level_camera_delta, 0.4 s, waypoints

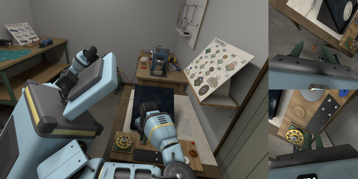R 99 624 525, -1 100 0, 69 0 -72, 15. L -178 476 942, 41 91 10, 25 -1 -97, 65. Base. Camera 756, 4 51 86, 100 -8 0

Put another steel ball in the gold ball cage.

R414494556500500500498 L500500500 B500500500
